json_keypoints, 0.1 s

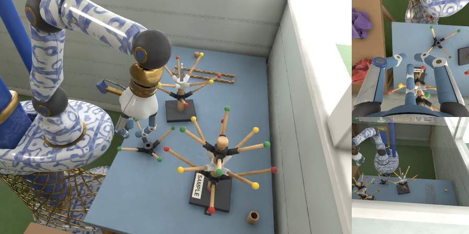R 391 -184 338, -27 1 -96, 57 81 -16, 20, tips 0 -18 146, 15 9 146, -16 9 147. Base. Camera 531 -600 819, -4 70 -71, 100 7 1
{"arm": {"points": [423.8, -185.0, 453.4, 379.4, -200.3, 341.1, 402.4, -167.6, 334.9], "thumb": [0.0, -18.4, 146.5], "index": [15.5, 9.4, 146.4], "middle": [-15.9, 8.7, 146.7]}, "base": [0.0, 0.0, 0.000]}

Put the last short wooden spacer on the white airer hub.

{"arm": {"points": [434.4, -217.0, 442.5, 400.5, -227.2, 326.1, 430.9, -200.4, 322.0], "thumb": [0.0, -18.8, 146.5], "index": [15.8, 9.5, 146.5], "middle": [-16.2, 8.8, 146.8]}}
